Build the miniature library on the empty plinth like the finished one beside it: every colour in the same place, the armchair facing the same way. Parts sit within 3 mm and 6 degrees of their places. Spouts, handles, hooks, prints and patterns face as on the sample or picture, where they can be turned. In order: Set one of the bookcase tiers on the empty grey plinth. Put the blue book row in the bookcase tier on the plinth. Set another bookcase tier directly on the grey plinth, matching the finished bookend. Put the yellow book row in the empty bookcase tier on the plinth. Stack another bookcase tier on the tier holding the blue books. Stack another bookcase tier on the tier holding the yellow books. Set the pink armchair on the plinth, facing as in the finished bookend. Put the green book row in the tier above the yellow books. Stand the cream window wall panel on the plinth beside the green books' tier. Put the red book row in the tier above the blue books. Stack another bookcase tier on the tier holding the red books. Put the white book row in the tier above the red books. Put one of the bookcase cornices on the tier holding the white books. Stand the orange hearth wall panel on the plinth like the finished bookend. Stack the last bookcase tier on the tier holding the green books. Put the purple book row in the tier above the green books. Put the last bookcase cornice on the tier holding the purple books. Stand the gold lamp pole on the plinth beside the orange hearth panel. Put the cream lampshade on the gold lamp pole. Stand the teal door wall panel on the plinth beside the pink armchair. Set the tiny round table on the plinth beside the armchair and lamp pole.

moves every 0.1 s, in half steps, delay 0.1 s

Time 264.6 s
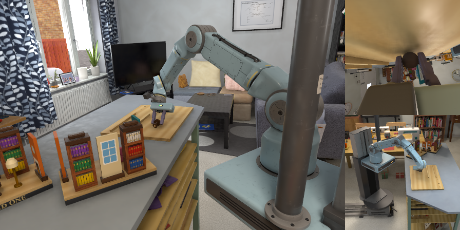C519 R475591497480577439595500469030e527503476

R496464492506474514500
R494468487507468517500
R491472482507466519500
R490476480507466519500
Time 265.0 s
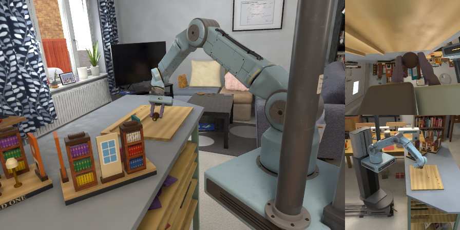C519 R474583494483578439599512489030e528499474

R490480478507468519500
R490482474507468519500
R488484471507466519500
R486484470505466518500
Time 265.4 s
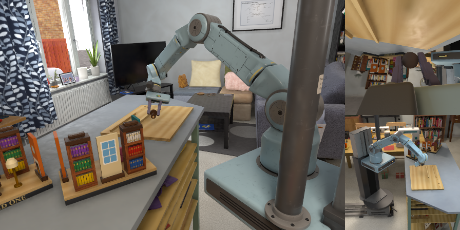C519 R472579489487579440595527514030e529495472

R486486470505466518500
R489488469505466518500
R488490467505466518500
R487490469505466518500
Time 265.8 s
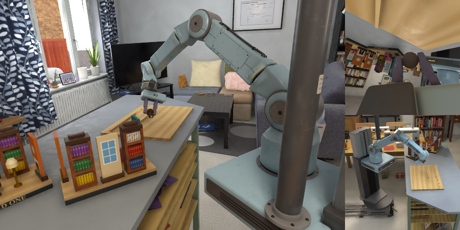C519 R469576483492579440584538539030e529493470

R487490469503466518500
R488490467502466520500
R488492467502468520500
R489492467503468518500
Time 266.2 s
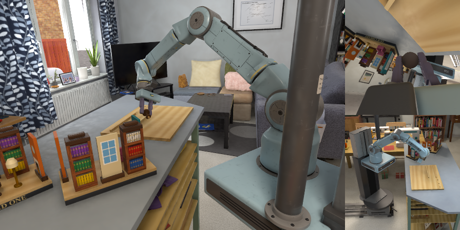C519 R467574476495580440567547557030e528492469

R488494467503466518500
R488494467500466519500
R488494467501466517500
R488494465501466517500
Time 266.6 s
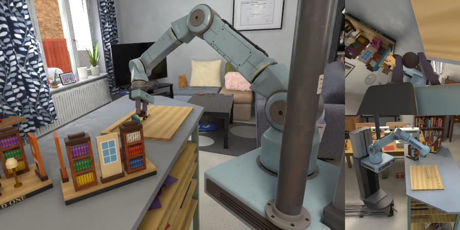C519 R464573469499580440544554572030e528491468

R487494462500466519500
R489496467500466519500
R489496467498466518500
R488496465498466518500
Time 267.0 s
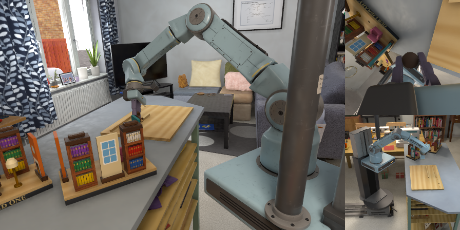C519 R462572462503581441516558580030e526491466

R489496467498466518500
R489496467498466518500
R490496465496466518500
R490498465496468518500
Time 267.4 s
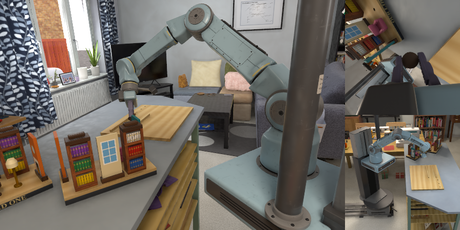C519 R459571453508581442483559579030e524492465

R490498465496466518500
R489498467496466518500
R489498467496466518500
R489498467496466518500
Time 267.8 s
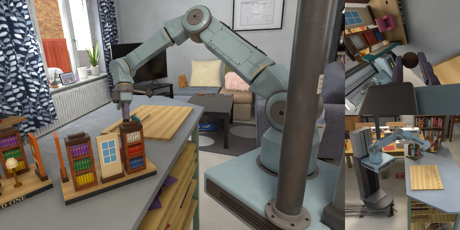C519 R457570447512581442459557571030e523493465

R489500467495468517500
R489500467495468517500
R489500467494466519500
R490500465494466519500
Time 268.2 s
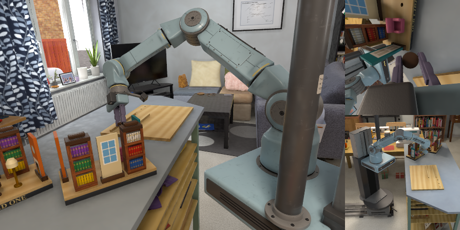C519 R455570440516580442435552555030e520495464

R491500468493468517500
R491500470493468517500
R489502469492466518500
R489504467492466518500
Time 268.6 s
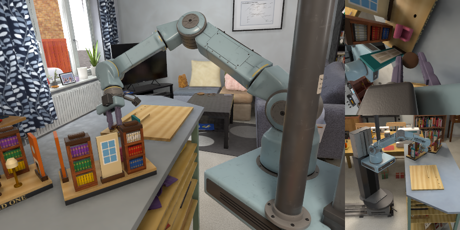C519 R452570433519580443417544534030e517498464

R489504467493466517500
R489504467491466516500
R489506469490466518500
R489508469490468518500
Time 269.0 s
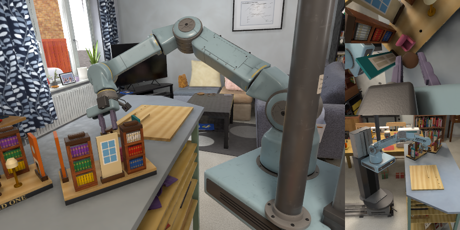C519 R450571425524579443405532504030e512503462

R491508470491468516500
R491510470490468518500
R490514472488468517500
R490518474488468517500
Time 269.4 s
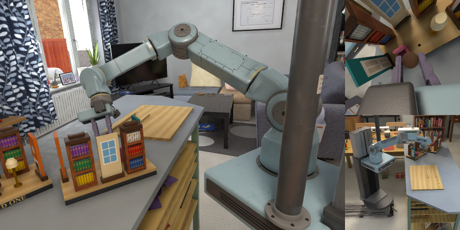C519 R448573419527578444404521482030e509506461

R490522478488468517500
R493528483489470515500
R494534487491472514500
R496534492495482509500
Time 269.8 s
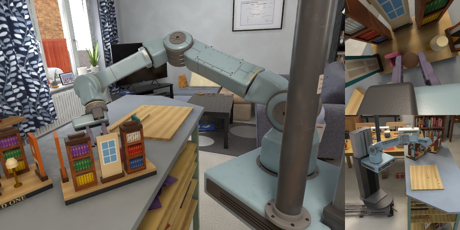C519 R446579414532577444411505456030e504514460

R501532498497492503500
R500520500
hold
hold
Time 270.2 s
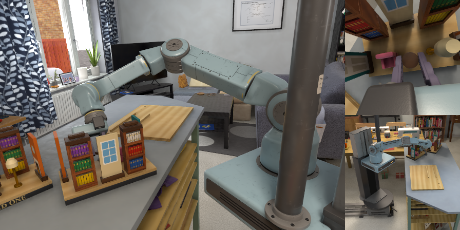C519 R445584413533576444413501450030e502518460

hold
R501504498502500501500
R501508498
R501512498
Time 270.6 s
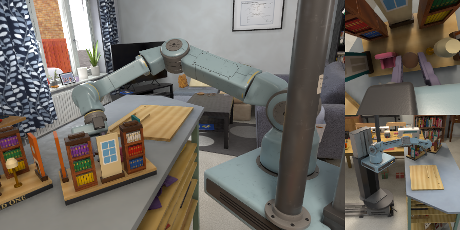C519 R445584413533577445413501450030e502518460

R500514500
R498514499
R500514500
R500508500
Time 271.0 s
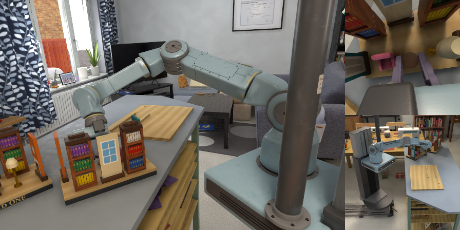C519 R445587413533577445413501450030e502519460

hold
hold
R500504500502500501511
hold
hold
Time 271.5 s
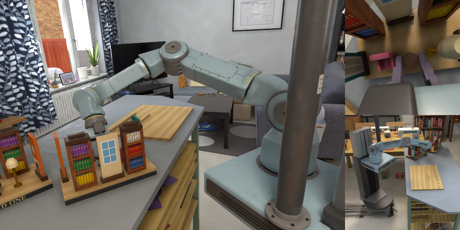C519 R445588413532577446413501450036e502519460

hold
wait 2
R502498501
R503494503
R502480507
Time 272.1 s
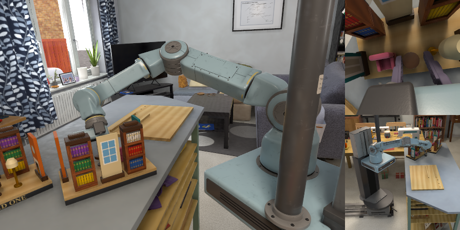C519 R445588413533577446413501450041e502519460

R498464508
R493446510e507480498
R496434513498500499531
R512428521
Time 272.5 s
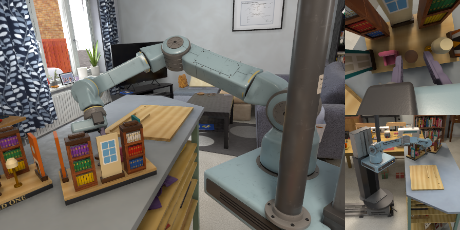C519 R445579415532577446413501450041e503516460

R529426526
R548428534
R561430540
R568430543
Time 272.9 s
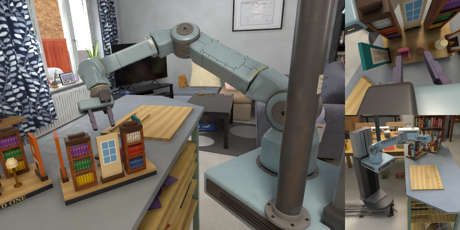C519 R454561422532577445413501450043e515502465

R570432543
R564438542
R559444540
R545454529
